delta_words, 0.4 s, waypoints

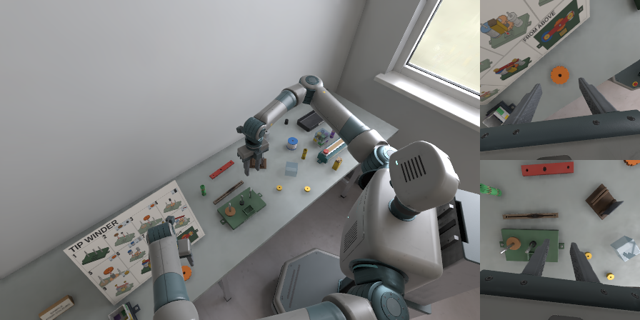R 47 922 696, -1 100 -1, 85 1 53, 46. L -234 969 294, 1 100 0, 98 0 19, 82. Base. Camera 1077, -1 77 63, 100 1 0

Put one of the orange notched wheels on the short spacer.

R right 57 up 4 away 112 cw 5 L right 1 down 64 tipaway 0 B500500500
